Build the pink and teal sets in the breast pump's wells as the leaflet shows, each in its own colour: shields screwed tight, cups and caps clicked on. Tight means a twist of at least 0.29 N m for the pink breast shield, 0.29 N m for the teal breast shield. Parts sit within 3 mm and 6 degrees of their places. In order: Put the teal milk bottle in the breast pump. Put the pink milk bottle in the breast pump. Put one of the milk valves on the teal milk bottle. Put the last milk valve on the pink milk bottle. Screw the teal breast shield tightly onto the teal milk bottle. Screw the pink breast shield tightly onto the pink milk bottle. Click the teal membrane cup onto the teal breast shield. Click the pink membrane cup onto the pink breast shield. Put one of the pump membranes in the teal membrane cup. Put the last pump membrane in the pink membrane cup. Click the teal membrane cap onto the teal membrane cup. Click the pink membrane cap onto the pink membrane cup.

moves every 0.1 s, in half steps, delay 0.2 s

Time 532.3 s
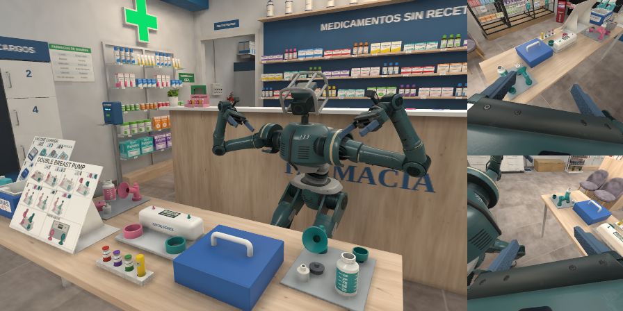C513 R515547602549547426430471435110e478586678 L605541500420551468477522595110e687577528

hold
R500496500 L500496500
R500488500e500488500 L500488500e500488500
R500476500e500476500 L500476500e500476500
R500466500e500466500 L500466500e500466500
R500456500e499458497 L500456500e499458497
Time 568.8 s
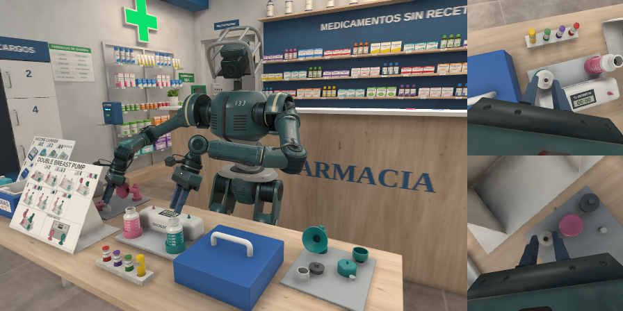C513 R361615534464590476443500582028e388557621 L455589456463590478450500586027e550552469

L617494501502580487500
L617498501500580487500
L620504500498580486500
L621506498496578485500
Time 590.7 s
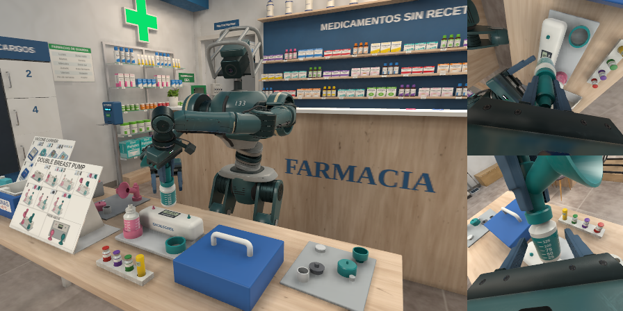C513 R445582475522551417403501475072e399577583 L446568470490591541449530420027e523524470

hold
hold
hold
L500500500499502502500
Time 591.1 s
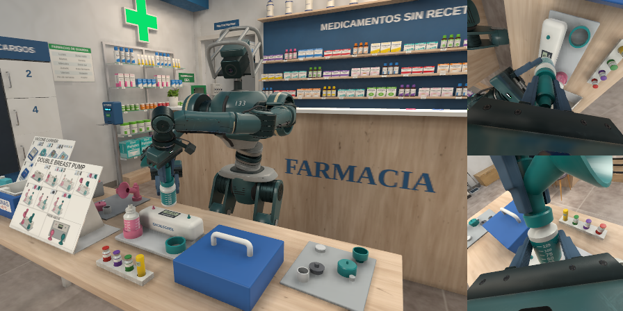C513 R445583474521551417403500475051e400577582 L446568470490591541449531420027e523524470

R500500500500500500495 L500500500497524512500
L500500500493552523500
L500500500490576535500
L500500500488592543500
L500500500487598545500
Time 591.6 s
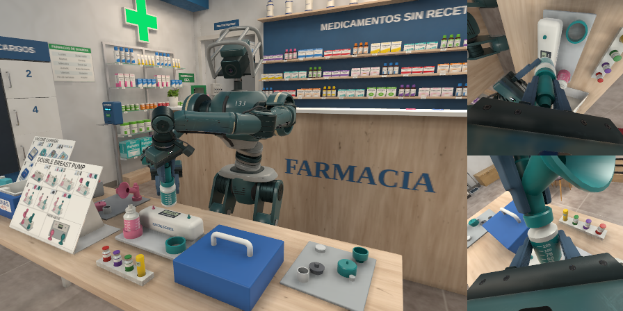C513 R445583474521551417403500475050e400577582 L446568470490591541433524430027e523525470

L498502499487598545500
L498500499486598547500
L498500499486598547500
L500500500486598547500
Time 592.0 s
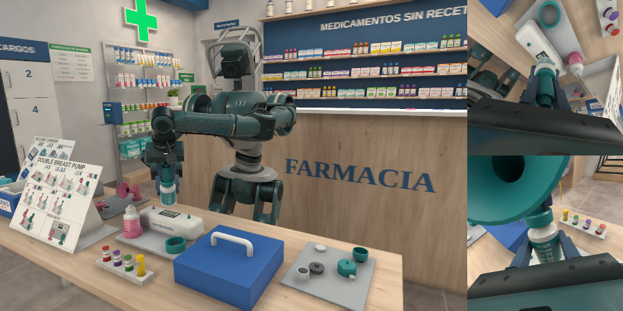C513 R445583474521551417403500475050e400577582 L446568470490591541401494490027e523527470

R502500501501500498500 L498500499486598547500
L498500499488598548500
L498500499488598548500
L498500499488598548500
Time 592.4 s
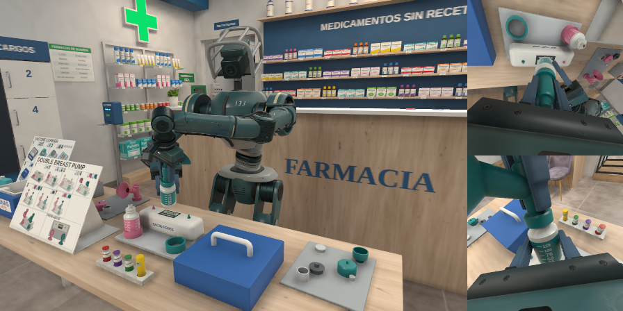C513 R445583474521552417403499475050e400577582 L446568470490591541426466559027e523528470

L498500499488598548500
L498500499488598548500
L498500499488598548500
L497500501488600548500
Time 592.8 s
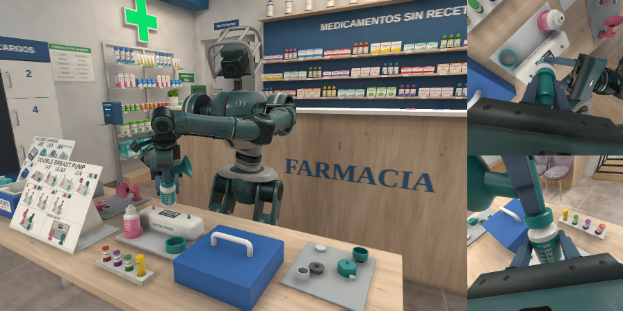C513 R445583474521552417403499475050e400577582 L446568470490591541507460591027e522530471

L497500501488598548500
R500500500 L497500501488598548500
L497500501488600548500
L497500501488600548500
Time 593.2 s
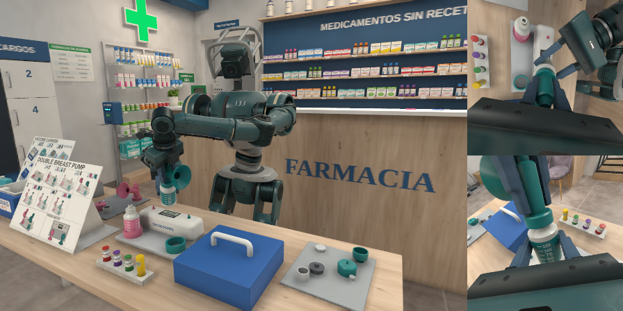C513 R445583474521552417403500475050e400577582 L446568470490591541569477568027e522531471

L499500502489596546500
L499500502490584540500
L500500500493568532500
L500500500497542521500
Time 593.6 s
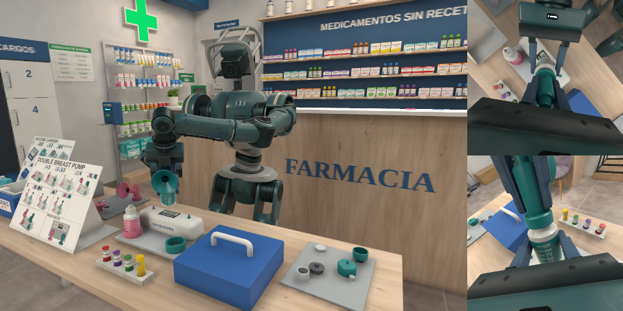C513 R445583474521552417403500475050e400577582 L446568470489591540599510504027e522532471

L500500500498518508500
L500498500498508504500
hold
hold
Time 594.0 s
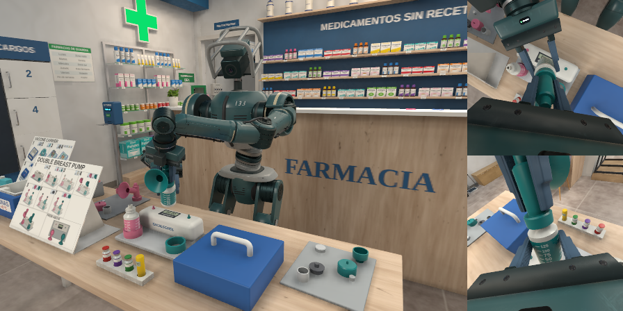C513 R445583474520552417403499476051e400578582 L446568470489591541593523473027e522532471

L500500500
hold
R502500501501498498519
hold
hold
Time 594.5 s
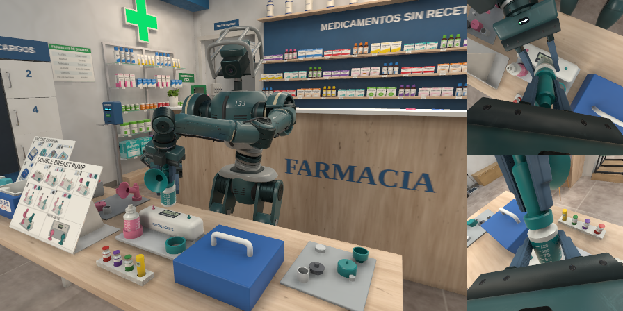C513 R445583474520552417403499476051e400578582 L446568470489591541593524472027e522532471

L500500500501500498500
R497494510
R492484530
R489476541 L503508488492502498500
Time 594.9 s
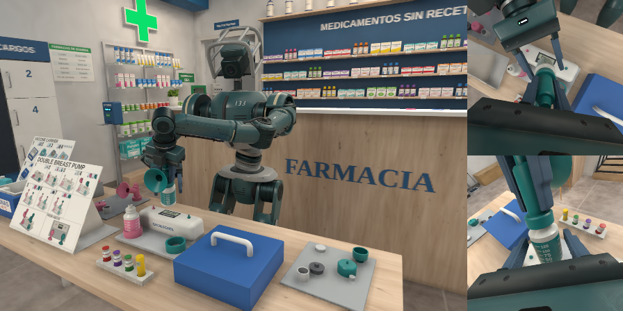C513 R446583474521552417403500476070e400577582 L446568470489591541593524471027e522532471

R490472544 L509526469479510499500
R493478532 L512546448463520498500
R497490516 L514560434453526495500
L513560435452526493500
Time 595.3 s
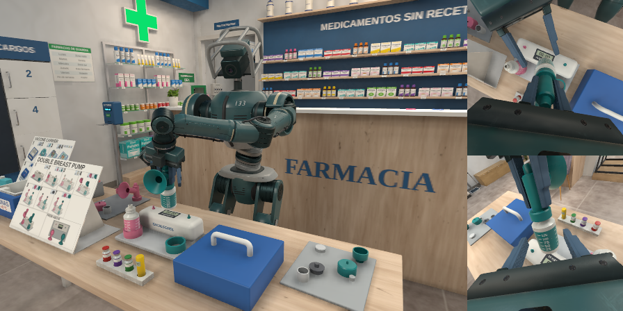C513 R443578482521552417403500475070e396574589 L447572466492594532591520464027e522532471

L511550450461522492500
L508534470476516495500
L503514488487508498500
hold
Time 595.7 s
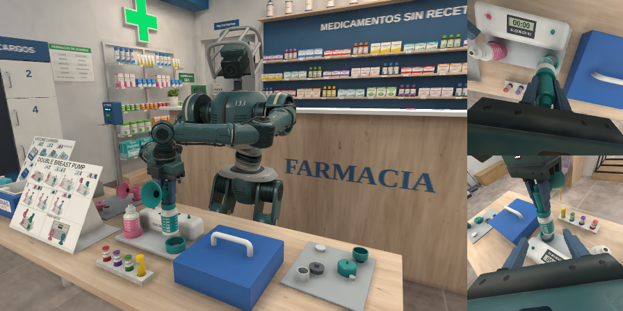C513 R443577483521552417403500475070e396574590 L449584454500600503584502445027e523532471

hold
L500500500
hold
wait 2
L510510511
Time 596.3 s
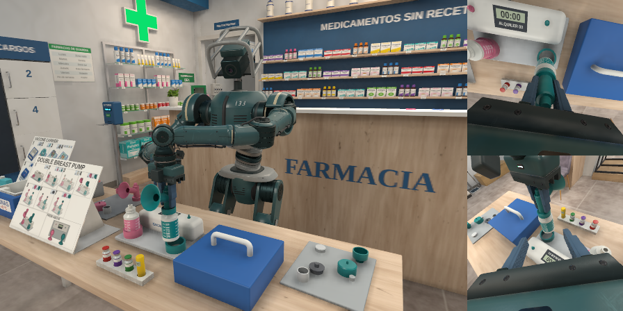C513 R443577483521552417403500475070e396574589 L450585453500600500582500443027e523533471

L520520523502498501500
L515524519
L505522507
L499522502
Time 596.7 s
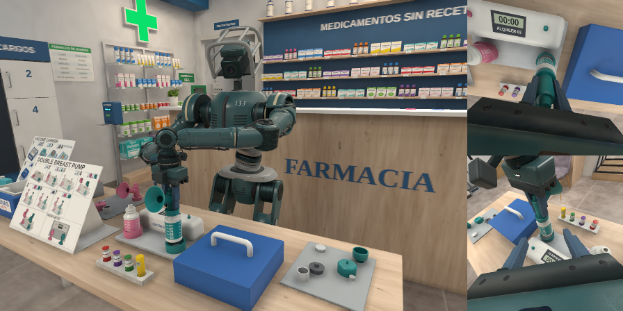C513 R443577483521552417403500475070e396574589 L452588456499600500583501444027e527535469

L500522500
L500520500
L500518500
L500518500
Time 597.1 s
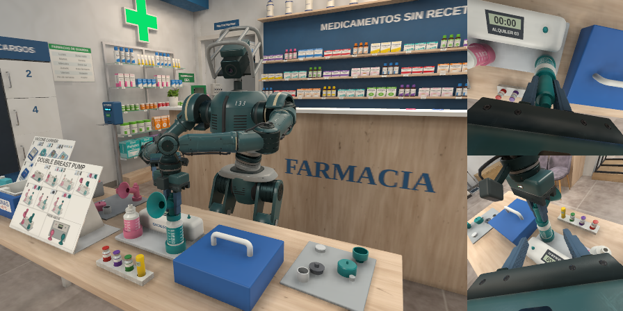C513 R443577483521552417403500475070e396574589 L452593457499600500583501444027e527537470

L500518500
L500512500
hold
hold
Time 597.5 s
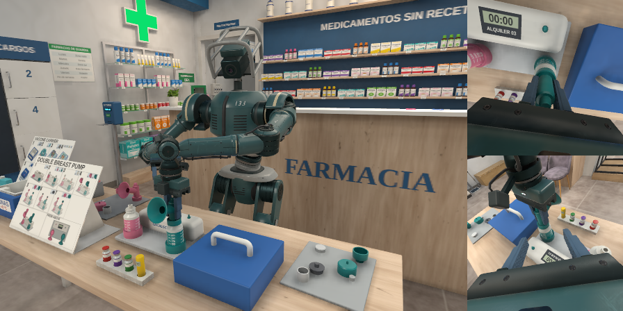C513 R443577483521552417403500475070e396574589 L452596457500600501583501444027e527539470

L500504500
L500506500
L500508500
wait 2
L501508498500500500517
hold
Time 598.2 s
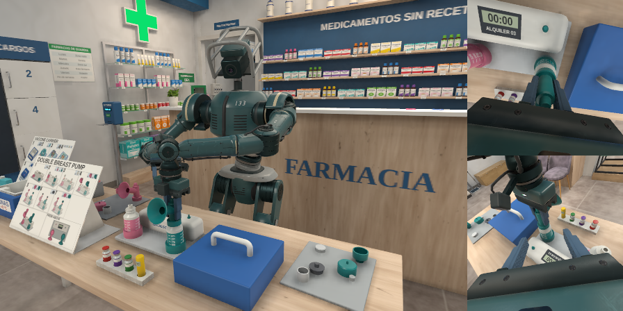C513 R443577483521552417403500475070e396574590 L452596457500600500583500444027e526539470

hold
hold
hold
hold
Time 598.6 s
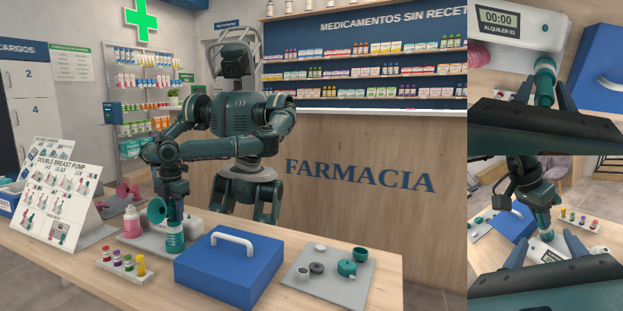C513 R443577483521552417403500475070e396574589 L452597456500600500583500444044e526539470

R491504514504488502476 L500478500
R479510539511470505500 L499440502
R464512560518456509500 L497410501
R455514574523446511500 L499402502
R450516580524440514500e465432545 L502410501503488499500
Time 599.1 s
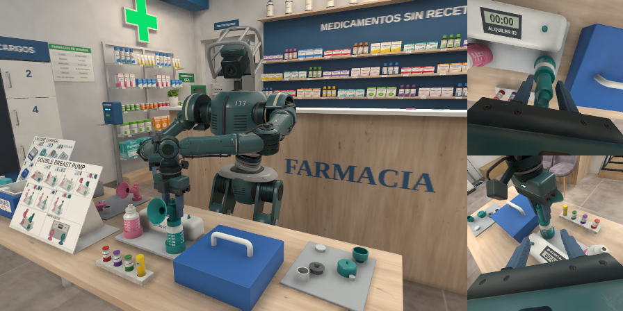C513 R441578487528555421406500466056e391569593 L452592456500600500583501444044e527536470

R447516588523434518500 L506434501508450497500
R444518593521430521500 L513456502512416497500
R441518596520430523500 L517470502515398496500
R438518597516430526500 L522476500516394499500
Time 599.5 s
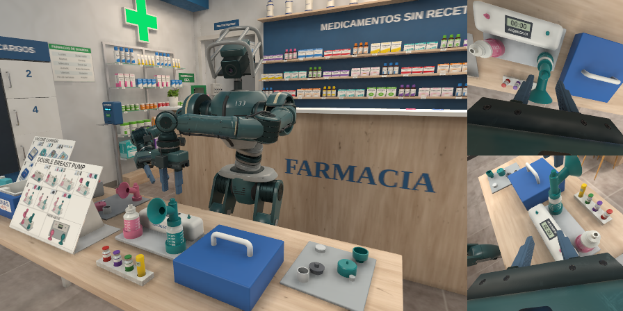C513 R431581503549570448428499430046e383555603 L453573457500600502590501457044e526528469

R435520598513428528500 L525480499517394502500e541516489
R432522596509428531500 L528484498515394505500
R431522593507430532500 L529486496514394509500
R430524590502430532500 L528488493513394511500
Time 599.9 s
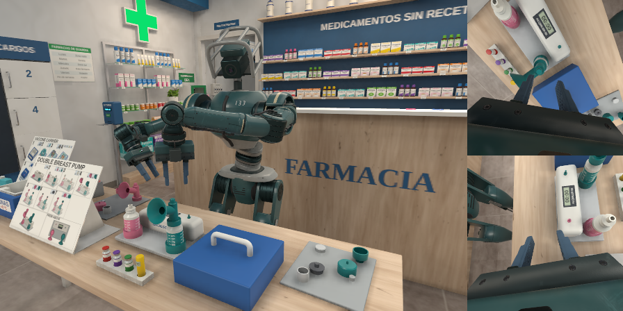C513 R418585523553583483472499404046e381548607 L457568457495599512595501531044e532528467

R428524590498430532500 L529488492510394511500
R428526590496430531500 L529492490507394512500
R428528585492430530500 L530492488504394515500
R430530580489430528500 L530494488503394517500
